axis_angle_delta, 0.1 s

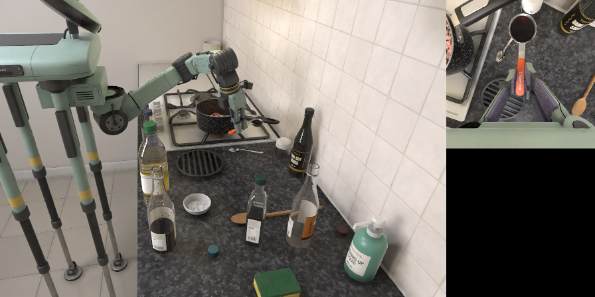R 679 -232 1079, 28 11 -95, 37 -93 1, 14. Base. Camera 382 -1171 1581, 21 83 -52, 97 -23 3

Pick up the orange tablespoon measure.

position: -1.8 4.0 0.5; rotation: 0.14 0.31 0.94 1.6; gripper: 1.0
base: 0.0 0.0 0.0
